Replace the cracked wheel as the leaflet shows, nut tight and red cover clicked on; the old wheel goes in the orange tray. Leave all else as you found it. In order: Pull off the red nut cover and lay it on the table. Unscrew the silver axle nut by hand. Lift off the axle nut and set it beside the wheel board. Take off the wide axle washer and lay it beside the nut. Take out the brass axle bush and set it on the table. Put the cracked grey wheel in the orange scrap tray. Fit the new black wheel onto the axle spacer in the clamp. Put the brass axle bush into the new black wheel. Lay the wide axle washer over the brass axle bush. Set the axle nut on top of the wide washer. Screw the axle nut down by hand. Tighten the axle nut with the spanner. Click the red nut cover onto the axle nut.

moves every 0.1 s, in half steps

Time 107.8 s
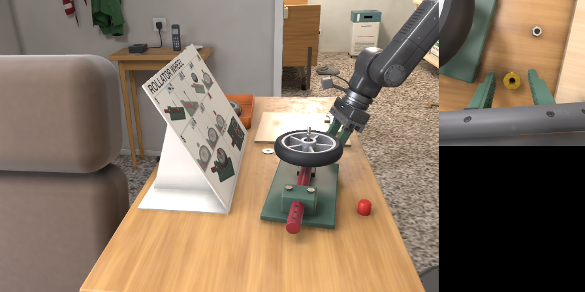C523 R565612482458591495490500599046e634479473

hold
R502498499500500500500
R503500501500500500469
hold
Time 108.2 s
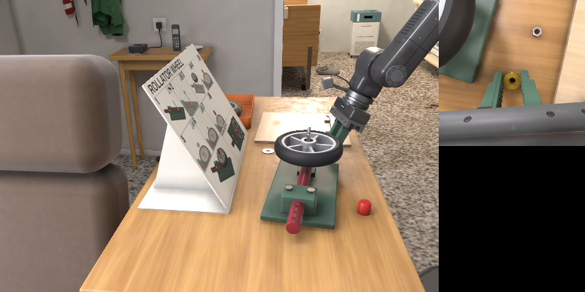C523 R565612482458591496490500599024e634478473

hold
R502494499
R502472499
R499442496
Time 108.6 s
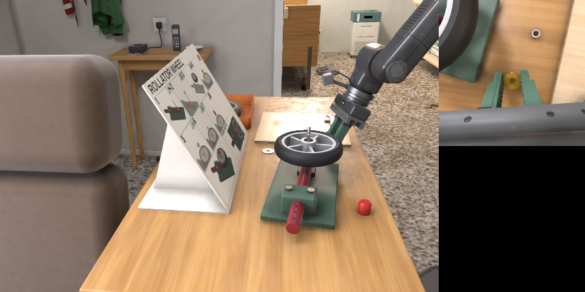C523 R565608482458591496490500599024e636477473

R494418487500498500500
R484406478500496500500
R473408462500492500500
R465416448500490500500
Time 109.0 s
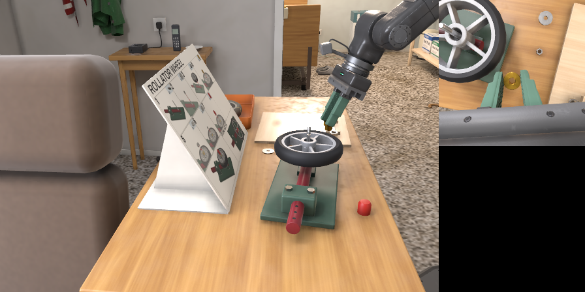C523 R560589476458591494486500599024e649471473

R457428438500490500500
R451436432500488500500
R448440429500486500500
R453450431500488500500
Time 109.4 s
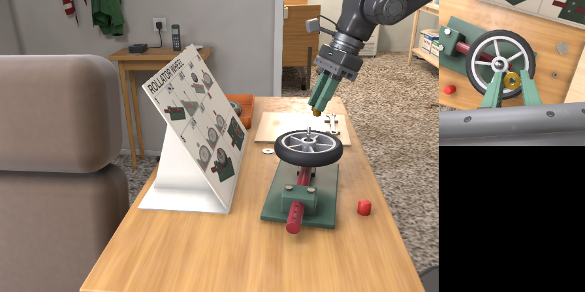C523 R549575461459591491477500597024e651470469

R465486448500492500500
R479520469498494501500
R492522488
hold
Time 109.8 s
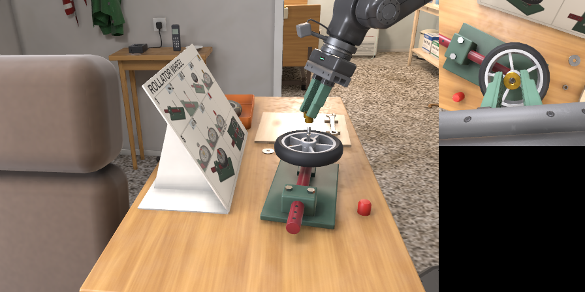C523 R545577455460591489473500596024e646473466

hold
hold
R501506502
R501512502
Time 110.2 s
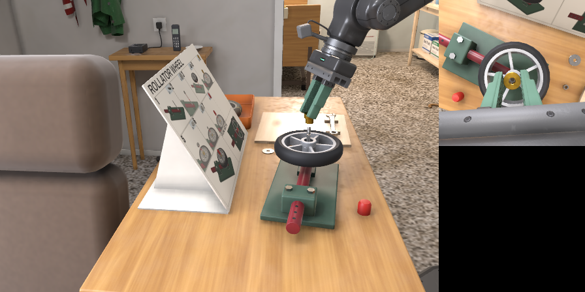C523 R545578455460591489473500596024e646473466

R501516502
R502514499
R502508499
hold
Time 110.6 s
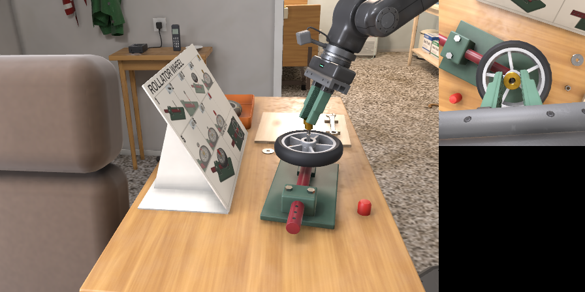C523 R545581455460591489473500596024e644474466

R503498501
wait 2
R502508499
R502518499
R498518501
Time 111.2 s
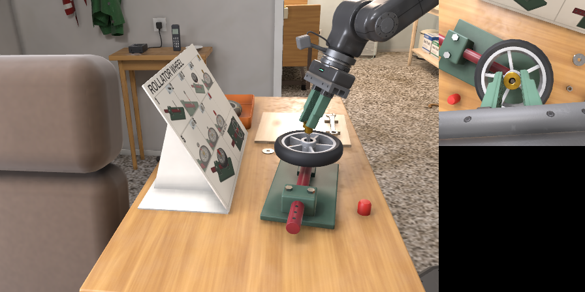C523 R545583455460591489473500596024e643474465

R498510501
R502504499
R506502500501500502500
R503504503
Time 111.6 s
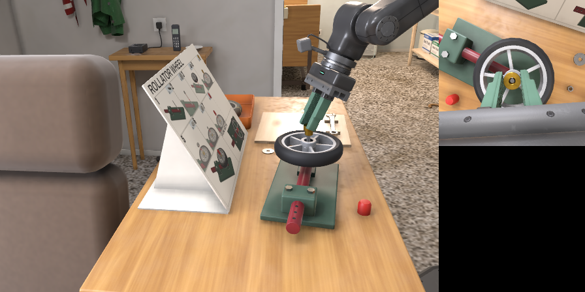C523 R545584455459591489473500596024e642475465

R497504505
R499502503
R502500499
hold
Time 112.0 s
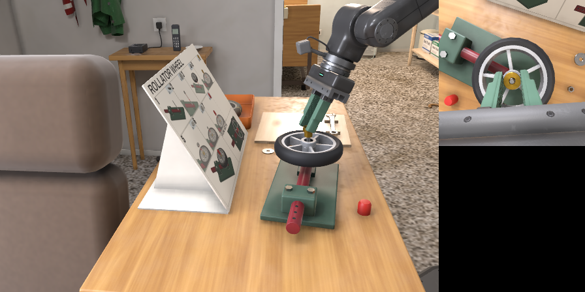C523 R545585455459591489473500596024e642475465

hold
hold
R503504501
R504512501
R504516501
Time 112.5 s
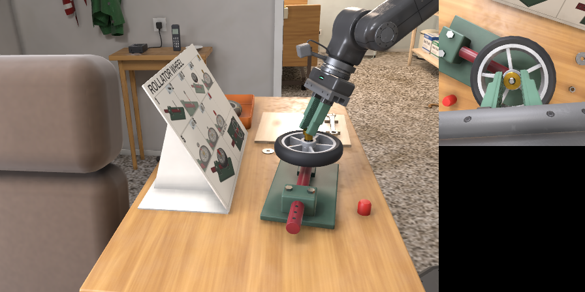C523 R545588455460591489473500596024e641475465

R503514501
R503514501
R503514501
hold
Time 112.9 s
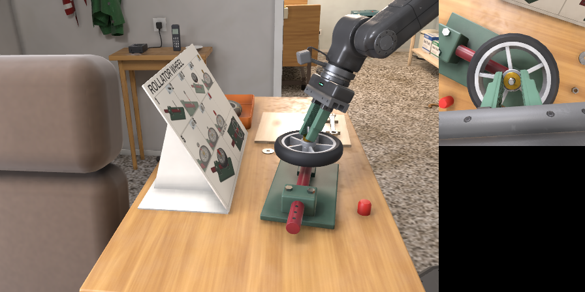C523 R545591455459591489473500596024e639476464

hold
R503500501500500500522
hold
hold
hold
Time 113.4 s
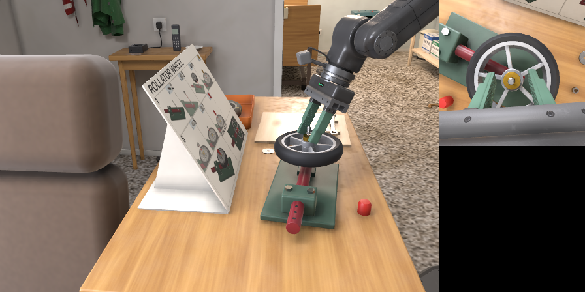C523 R545591455459591489473500596046e639477464

R502492499
R502464499
R499438504
R491442526504496492500
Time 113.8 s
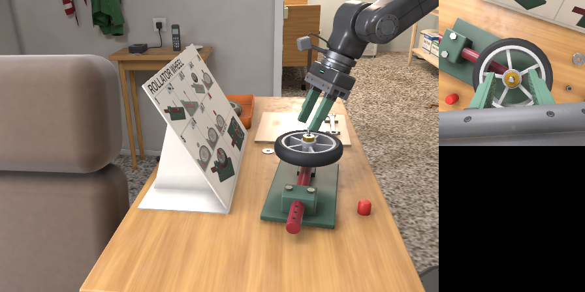C523 R545582456460591489473500596046e643474465

R479464551505494484500
R468500571508492479500
R466530582509490476500
R464542585510488474500
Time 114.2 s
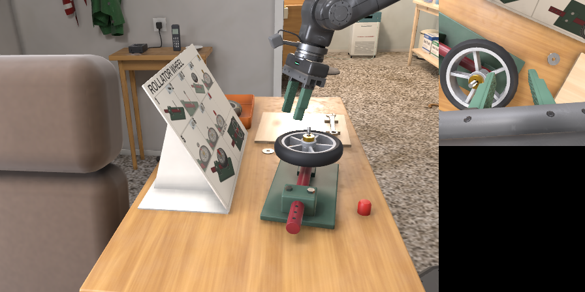C523 R538584472477597493466499594046e634479470

R464542585510490474500
R467548582509490476500
R469558575508490479500
R475572560507492483500
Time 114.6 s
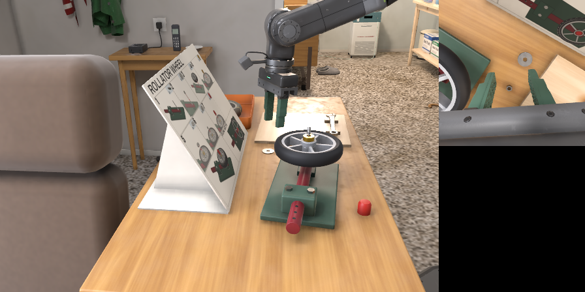C523 R530596489495600498459500591046e616492476

R482582543506496487500
R491578524504498492500
R497562511
R501534504
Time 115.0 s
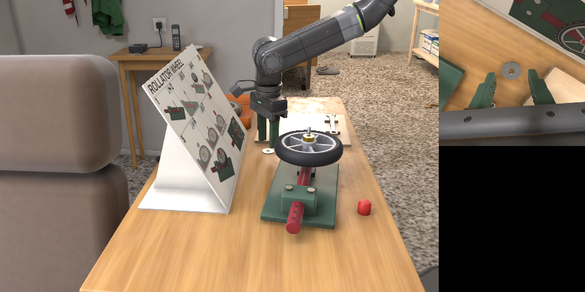C523 R528612494500600500457500590046e606504478

hold
hold
hold
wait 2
R501498497
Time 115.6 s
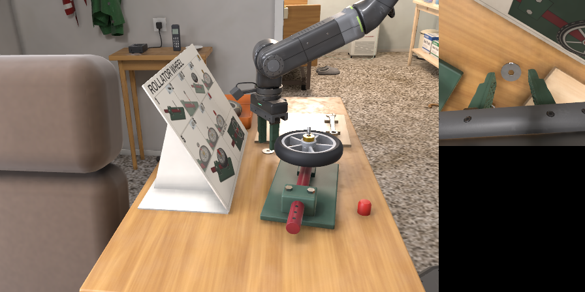C523 R528612494500600500457500590046e606505478

hold
hold
hold
R504514499
R504528499
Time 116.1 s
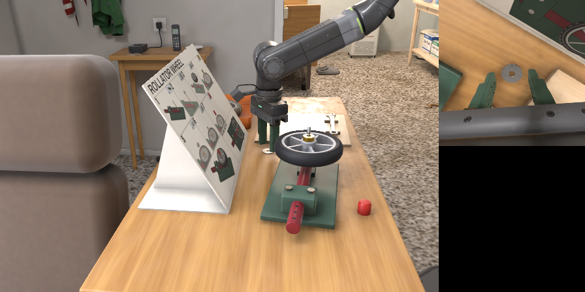C523 R528614494500600500457500590046e605505478

R504522499
hold
R502498499
hold
R502498499500500500460
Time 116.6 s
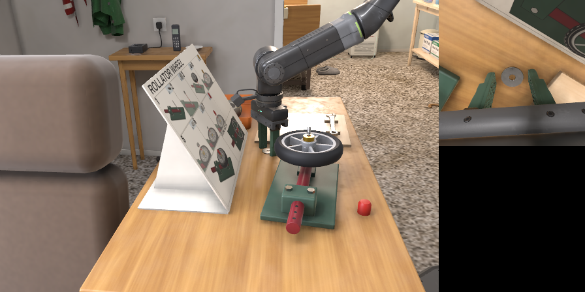C523 R528616494500600500457500590046e604506478

R502498499500500500460
R502498499500500500460
hold
R502498499500500500463
hold
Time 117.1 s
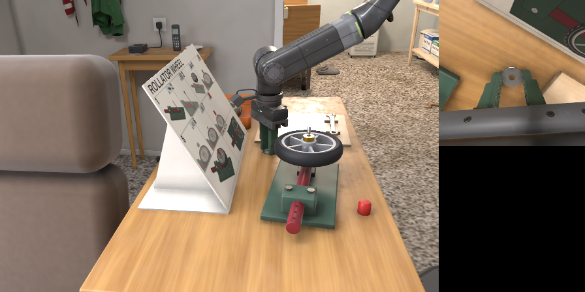C523 R528616494500600500457500590030e604506478

R502494499
R501472497501498502500
R503446495
R510426484500494500500
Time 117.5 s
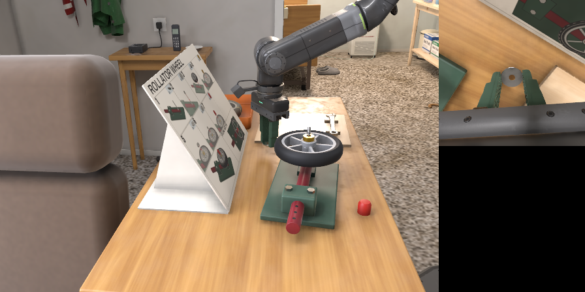C523 R529609493499600500456500590030e607503478

R516416470500486500500
R525420452500478500500
R532430437501472497500
R536440428501468497500
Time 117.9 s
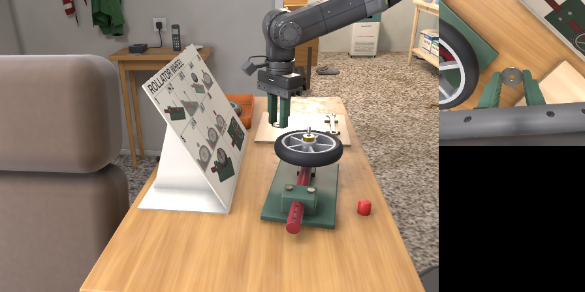C523 R534592481500600501440500580030e616493473

R537446425500466500500
R537448425498466501500
R539448425500466500500
R537452425500466500500
